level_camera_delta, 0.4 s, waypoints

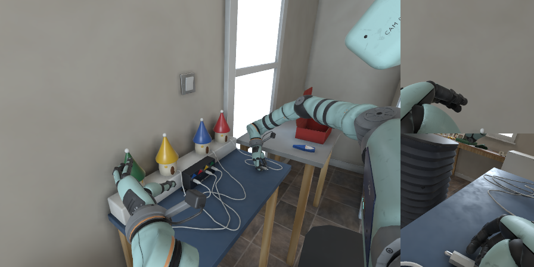R 282 534 819, 38 88 -30, -61 0 -79, 13, tips 14 21 90, 14 57 91, 5 37 62. L -109 233 352, 13 22 97, 89 40 -21, 81, tips 13 10 103, 18 -89 104, 3 -89 105. Base. Camera 533, -1 39 92, 100 3 0

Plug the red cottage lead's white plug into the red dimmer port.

R501502500501500500493t501505500i500495500m500500499 L500500500500500500500 B500500500
